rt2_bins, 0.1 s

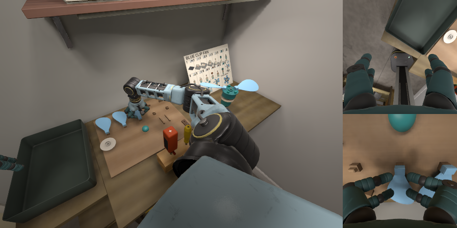R 528 -476 834, 14 -8 -99, 49 87 0, 23, tips 19 -19 109, 19 19 109, -19 19 109, -19 -19 109. L 510 46 1078, 0 0 -100, 0 -100 0, 112, tips 19 66 131, 19 -66 131, -19 -66 131, -19 66 131. Base. Head -62 45. Camera 93 -74 1404, 33 -62 -71, -88 -47 0

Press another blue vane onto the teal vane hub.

0 129 128 126 128 128 128 204 128 128 128 128 128 128 128 128 128 128 128 128 128 128 128 128 128 128 0 128 128 128 128 128 128 128 128 128 128 128 128 128 128 128 128 128
